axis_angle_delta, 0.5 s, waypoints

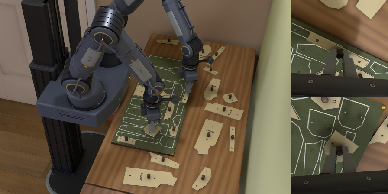R 349 -195 73, 0 0 -100, 37 -93 0, 11. L 444 60 73, 0 0 -100, 37 -93 0, 11. Base. Camera 612 -1298 1294, -19 71 -68, 97 26 0

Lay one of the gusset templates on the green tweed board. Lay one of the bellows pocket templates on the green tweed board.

right position: 2.7 5.3 -1.3; rotation: 0.02 0.01 1.00 18.4; gripper: 0.0
left position: -1.2 5.7 -1.3; rotation: -0.08 0.01 1.00 3.2; gripper: 0.0
base: 0.0 0.0 0.0
